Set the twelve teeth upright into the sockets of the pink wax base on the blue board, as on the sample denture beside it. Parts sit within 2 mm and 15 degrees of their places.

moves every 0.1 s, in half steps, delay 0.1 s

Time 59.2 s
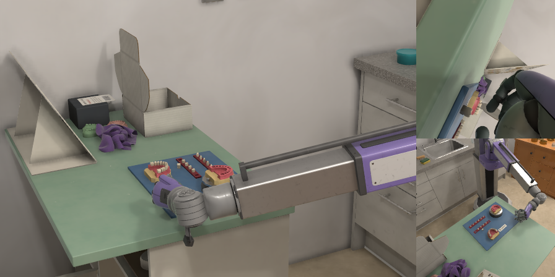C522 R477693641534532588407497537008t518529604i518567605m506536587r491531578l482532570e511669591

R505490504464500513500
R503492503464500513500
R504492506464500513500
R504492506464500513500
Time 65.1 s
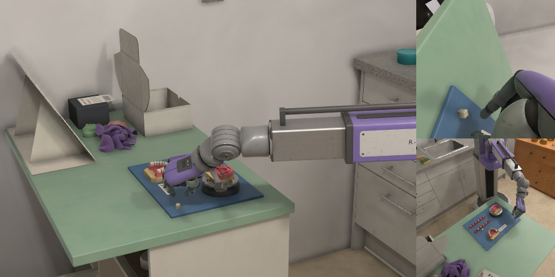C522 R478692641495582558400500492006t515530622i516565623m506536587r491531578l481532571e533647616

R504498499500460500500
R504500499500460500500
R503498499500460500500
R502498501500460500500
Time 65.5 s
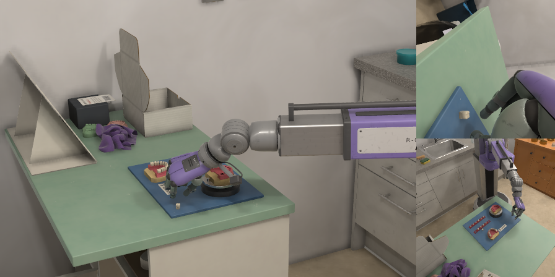C522 R478692640477582553408500461006t515530622i516565623m506536587r491531578l481532571e539647625

R502498501500460500500
R502500501498460499500
R502500501498460499500
R502498501500460500500
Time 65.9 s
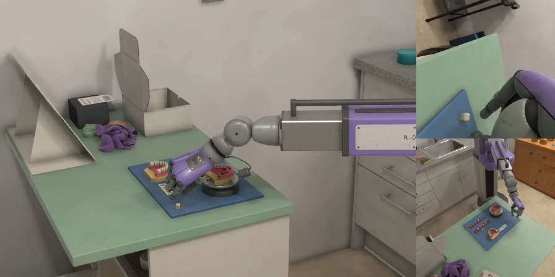C522 R478692640464582544423500436006t515530622i516565623m506536587r491531578l481532571e540647634

R502498501500460500500
R502500501500460500500
R502500501498464499500
R502500501497468501500
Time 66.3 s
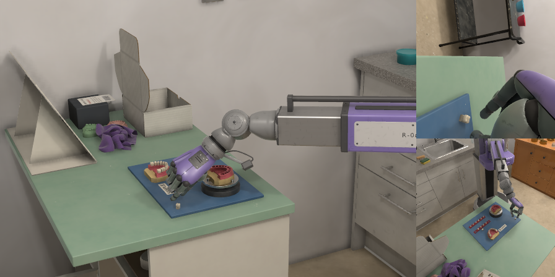C522 R477692639453582533443501418006t515530622i516565623m506536587r491531578l481532571e538647642

R501498503500474500500
R501500503500478500500
R500502500500486500500
R502506501500492500500
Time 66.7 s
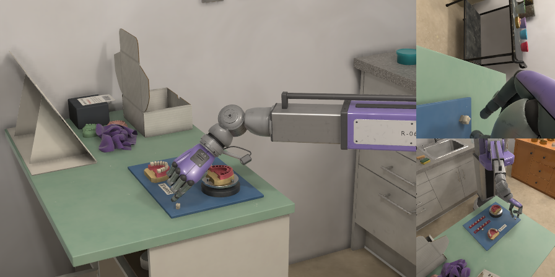C522 R477692639447582524459500409006t515530622i516565623m506536587r491531578l481532571e536648647

R502504501500496500500
hold
hold
R502506501500498500500
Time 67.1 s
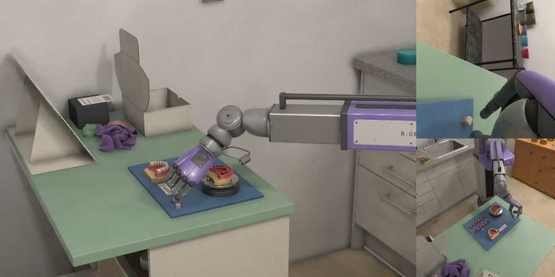C522 R477693639447582522461500408006t515530622i516565623m506536587r491531578l481532571e536648647

R500514500500496500500
R500516500
R502516501
R502512501
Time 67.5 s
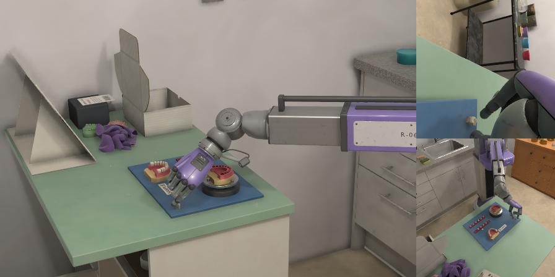C522 R477696639446582521463500407006t515530622i516565623m506536587r491531578l481532571e535651648

R502508501
hold
hold
hold
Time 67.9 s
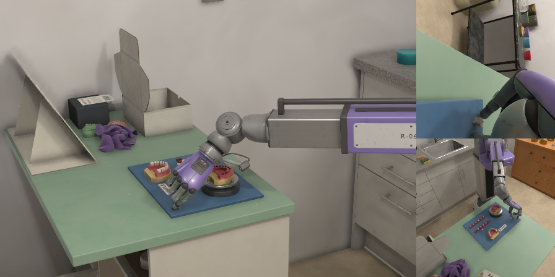C522 R477697639446582521463500407006t515530622i516565623m506536587r491531578l481532571e535652648

hold
hold
R500498500
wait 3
Rt500504500i502496499
hold
Rt500504500i502496499
Rt500504500i501496499
Rt500505500i501496499
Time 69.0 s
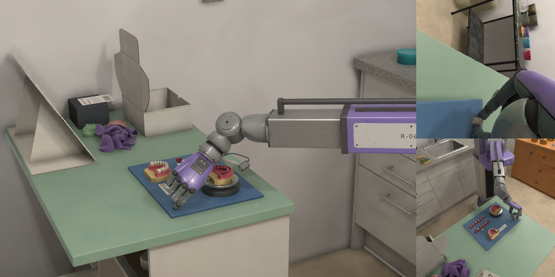C522 R477697639446582521463500407000t515534622i518560622m506536587r491531578l481532571e535652648

Ri501496499
Rt500505500i501496499
Rt500506499
Rt501507498i501496499
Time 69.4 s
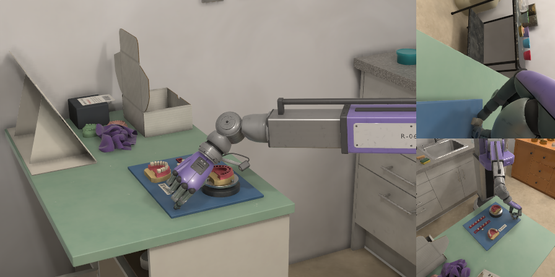C522 R477697639446582521463500407000t515537623i519558621m506536587r491531578l481532571e535652648

Rt501508498
Rt501508498
Rt501508498
hold
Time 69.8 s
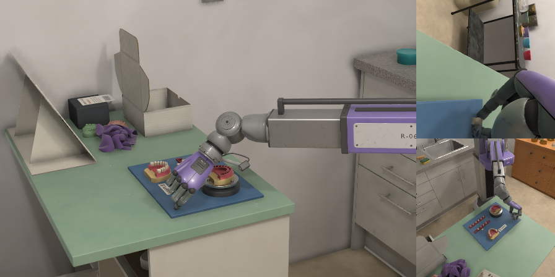C522 R477697639446582521463500407000t515538623i520559621m506537587r491531578l481532571e535652648

hold
R503494499
R503490499
R500488500
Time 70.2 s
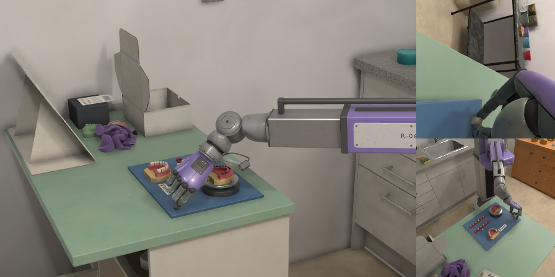C522 R477697639446582521463500407000t515538623i520559622m506537587r491531578l481532571e535651648

R500484500
R502480501
R502482501
hold
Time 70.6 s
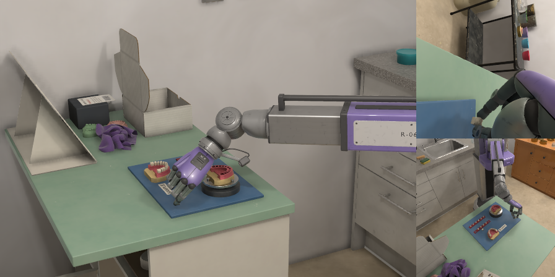C522 R477693639446582521463500407000t515538623i520559622m506537587r491531578l481532571e535649648

hold
R502498501
hold
R502496501
R502486501
R504474501500498500500
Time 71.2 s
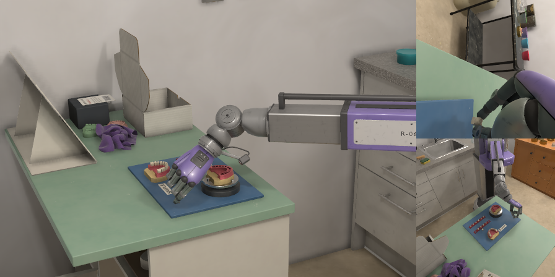C522 R477693639447582521463500407000t515538623i520559622m506537587r491531578l481532571e535649648

R509460505500494500500
R515452512500488500500
R528452522499480502500
R543458534499474504500
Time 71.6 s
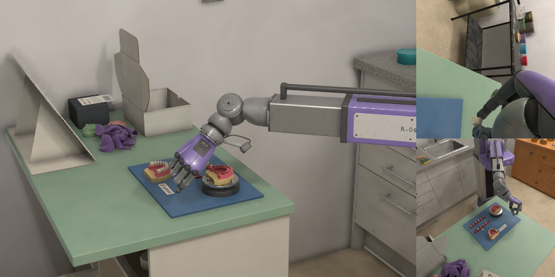C522 R480684641445581517471500404000t515538623i520559622m506537587r491531578l481532571e537641652

R559468544499470504500
R567476551501466504500
R570484554501462504500
R570492554499462504500
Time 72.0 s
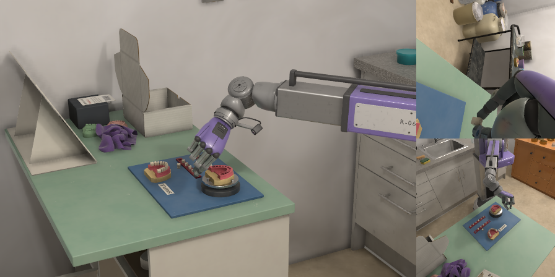C522 R493678650439579503494500400000t515538623i520559622m506537587r491531578l481532571e544637666

R561496549499466502500
R553500542499470502500
R540506531499474502500
R528512522500480500500
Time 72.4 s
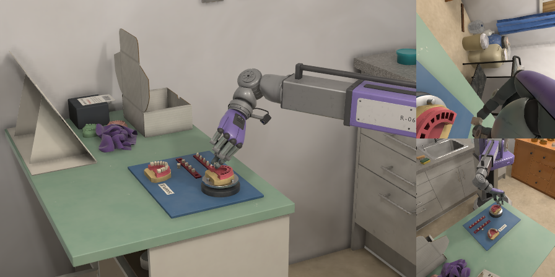C522 R503678658438578491514499401000t515538623i520559622m506537587r491531578l481532571e548637675

R515518512500488500500
R507522505
R502514501
hold
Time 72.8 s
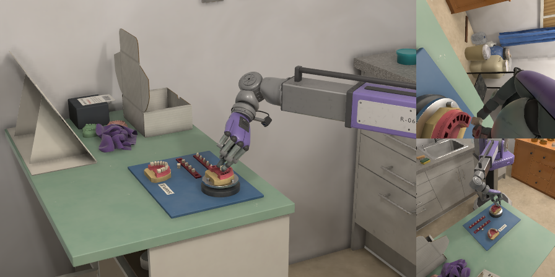C522 R505682660439578486521499402000t515538623i520559622m506537587r491531578l481532571e549641680

R500500500
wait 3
R501500496501498498500
R501502496
R503504499
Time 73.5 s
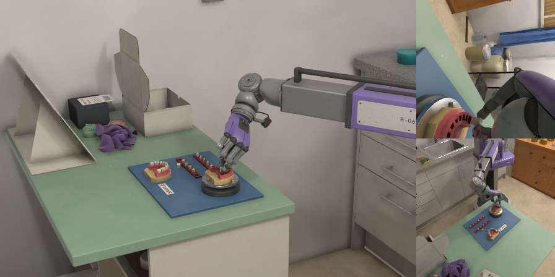C522 R505682660439578486521499402000t515538623i520559622m506537587r491531578l481532571e548641680

R502504501
R502504501
R501504498
hold
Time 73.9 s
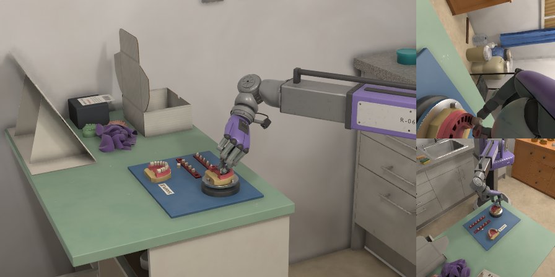C522 R505683660440578486522499402000t515538623i520559622m506537587r491531578l481532571e548642680

hold
hold
R502500501
R502502501
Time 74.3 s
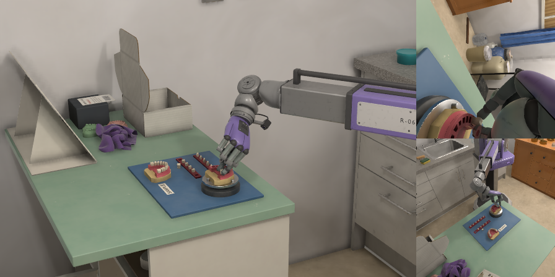C522 R505684659440578486522499402000t515538623i520559622m506537587r491531578l481532571e548642680

hold
hold
hold
Rt500497499i499502500
Rt501498499
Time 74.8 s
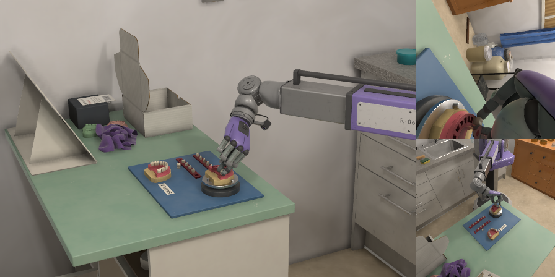C522 R505684659440578486522499402000t515538623i520559622m506537587r491531578l481532571e548643680

Rt501498499i499502500
Rt501495500i500502500
Rt499494500
Ri501504501
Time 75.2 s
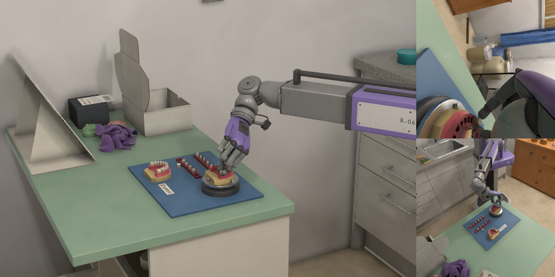C522 R505684660440578486522499402000t515534622i519562622m506536587r491531578l481532571e548643680

Rt498498500i501502501
Rt499500500i501500500
Ri501500500
Ri501501500
Ri501500500
hold
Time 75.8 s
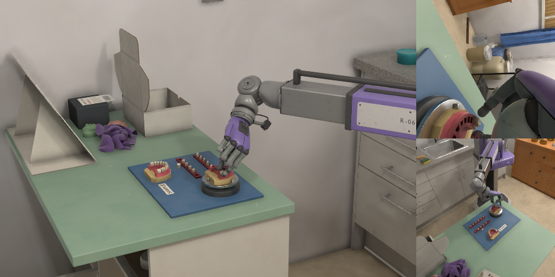C522 R505684660440578486522499402004t514531622i521564622m506536587r491531578l481532571e548643680

hold
R500488500t501499500i494506501
R500476500i494505501
R499472504500506500500i495502500
R497476509500514500500i499496499
R492484518500524500500t501505499i500495499m500500499l501500499
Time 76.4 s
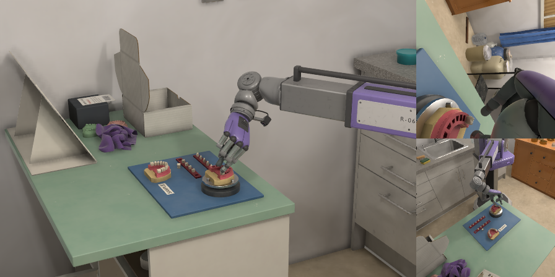C522 R505681660439578487521499402008t515530622i515569623m506536587r491531578l481532571e548640680

R487490525500528500500t501500500i500501500m500499500l501500500
R483494532501534498500t500499500i500501500m500500501
R479496537501538498500m500500501
R477496541501540498500
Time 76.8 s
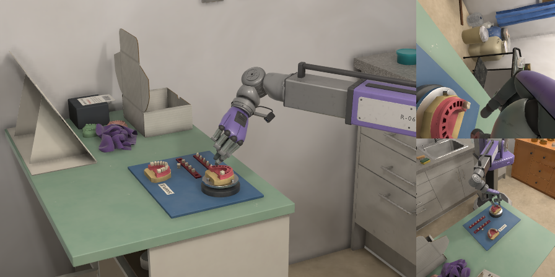C522 R502678666439579501498499400005t515531622i515566622m506536587r491531578l482532570e551637680

R477498543500540500500
R474500544500540500500i500501500m500500499
R474500546500540500500t500501500i500504501
R472500550501540498500t500506499i500499500m500499497r500499498l501500499
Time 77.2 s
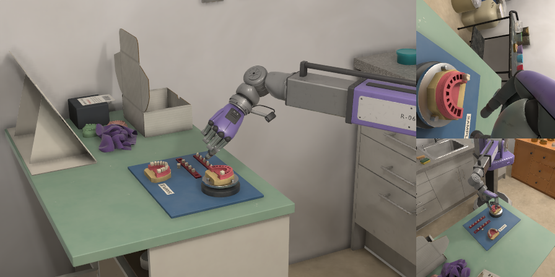C522 R497678674442580515474499404006t515530622i515566622m506536587r491531578l482532570e552637681

R472502550501540498500t501509497i501495499m500498496r500499496l502499496
R473504548500540500500t501509498i501492499m500498496
R473504548500540500500m500498496r500499496l502499496
R473506548501540498500t500502500m500498496r500499496l501499496
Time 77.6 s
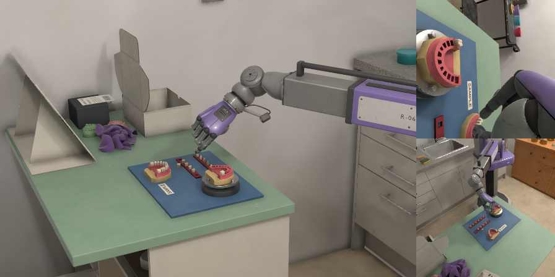C522 R491679686450581532445499417000t516539620i516562622m506535583r492531575l483531567e549638682

R471508547501540498500t499491503i499506501m500502505r500501503l499502505
R471510547500540500500t499491502i499504500
R472510545502540501500r500501503l500501504
R473512541501538498500r500500501l500501502
